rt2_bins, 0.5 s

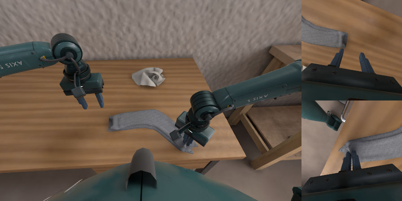R 329 -154 826, 1 0 -100, 72 69 1, 6. L 437 190 932, -1 0 -100, -7 100 0, 49. Base. Head -3 47. Camera 109 -4 1294, 68 -3 -73, -5 -100 0

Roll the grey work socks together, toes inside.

0 134 133 150 128 128 129 155 128 128 128 128 128 128 143 128 128 128 128 128
